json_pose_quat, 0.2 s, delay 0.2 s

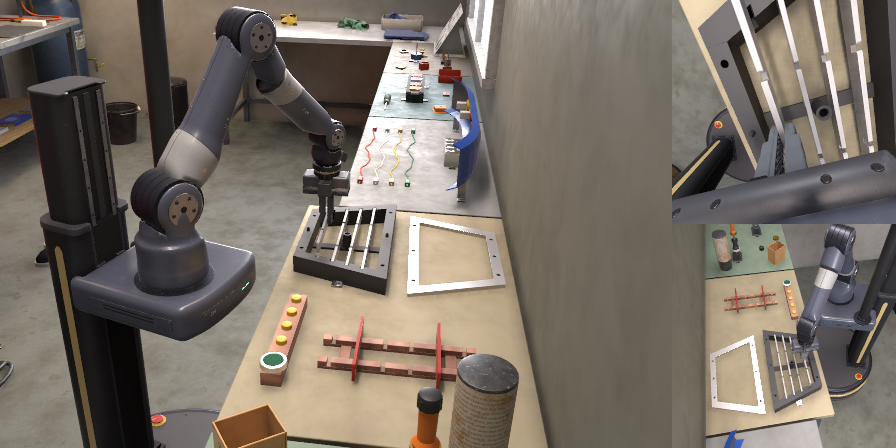R 217 412 866, -1 3 -100, 96 29 0, 5. Camera 864 -978 1579, -37 82 -43, 91 42 2
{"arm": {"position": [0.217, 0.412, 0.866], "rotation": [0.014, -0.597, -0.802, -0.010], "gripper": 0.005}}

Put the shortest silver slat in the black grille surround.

{"arm": {"position": [0.217, 0.411, 0.852], "rotation": [0.017, -0.597, -0.802, -0.013], "gripper": 0.000}}
